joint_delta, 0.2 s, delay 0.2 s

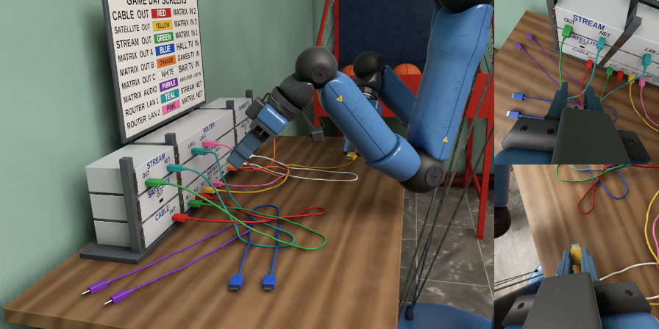R joints -46 -2 134 19 -101 -24, 300 120 109, 10 58 -81, 98 -18 -1, 19. L joints 35 8 134 17 -101 -16, 483 423 175, 67 12 -73, 18 -98 0, 32. Torso joints 604. Base. Camera 168 1279 446, 31 -90 -30, -95 -31 -6

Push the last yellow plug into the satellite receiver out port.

R450557440317547732481
